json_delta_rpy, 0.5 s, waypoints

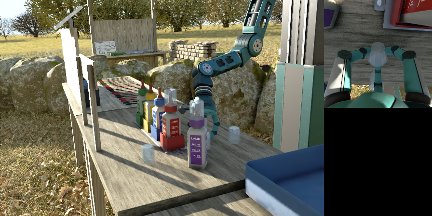R 486 147 842, 0 0 -100, -45 -89 0, 38, tips 0 -27 152, 23 13 152, -24 14 152. Base. Camera 1002 1095 1250, -34 -90 -26, -93 36 -5

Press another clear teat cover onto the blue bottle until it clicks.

{"arm": {"position": {"x": -1.6, "y": -1.0, "z": 27.8}, "rotation": {"roll": 0.0, "pitch": 0.1, "yaw": 2.0}, "grip": 0.15, "thumb": {"thumb_x": 0.0, "thumb_y": 38.3, "thumb_z": -24.5}, "index": {"index_x": -44.0, "index_y": -25.0, "index_z": -38.0}, "middle": {"middle_x": 45.7, "middle_y": -25.8, "middle_z": -39.6}}, "base": {"forward": -0.2, "left": 0.0, "turn_left": 0.0}}
